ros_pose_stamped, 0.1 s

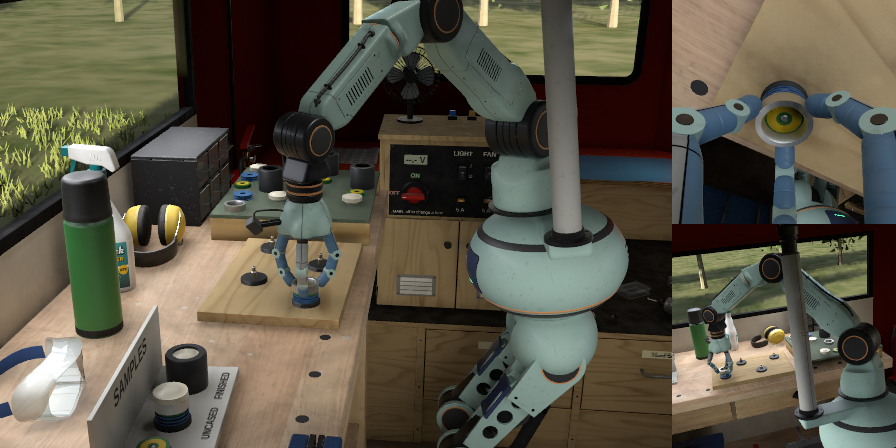R 370 433 61, 0 -1 -100, 4 -100 1, 41, tips 0 -28 146, 25 13 146, -24 15 146. Base. Camera 184 1693 609, 10 -94 -33, -99 -11 0
pose: {position: {x: 0.3699, y: 0.4335, z: 0.0610}, orientation: {x: 1.000, y: 0.018, z: 0.002, w: 0.003}}
gripper: {position: 0.0410}
thumb: {thumb_x: 0.0000, thumb_y: -0.0284, thumb_z: 0.1464}
index: {index_x: 0.0252, index_y: 0.0133, index_z: 0.1461}
middle: {middle_x: -0.0245, middle_y: 0.0150, middle_z: 0.1461}
base: {forward: 0.0000, left: 0.0000, turn_left: 0.000}

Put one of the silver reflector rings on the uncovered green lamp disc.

pose: {position: {x: 0.3699, y: 0.4335, z: 0.0601}, orientation: {x: 1.000, y: 0.018, z: 0.002, w: 0.003}}
gripper: {position: 0.0265}
thumb: {thumb_x: 0.0000, thumb_y: -0.0224, thumb_z: 0.1444}
index: {index_x: 0.0172, index_y: 0.0093, index_z: 0.1431}
middle: {middle_x: -0.0175, middle_y: 0.0099, middle_z: 0.1431}
base: {forward: -0.0001, left: 0.0002, turn_left: 0.000}
